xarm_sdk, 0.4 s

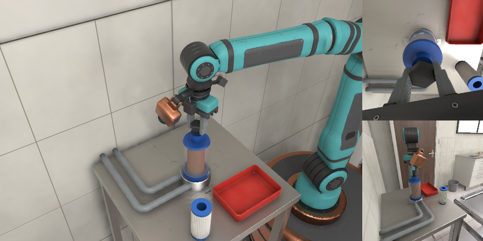R 606 -156 238, 0 0 -100, -24 97 0, 35. Camera 1077 467 928, -42 -63 -65, -83 56 0
arm.set_servo_cartesian([606.2, -156.1, 238.0, 179.9, 0.0, -166.1])
arm.set_gripper_position(272)

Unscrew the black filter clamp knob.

arm.set_servo_cartesian([606.6, -156.1, 239.7, 179.4, 0.0, -107.9])
arm.set_gripper_position(0)
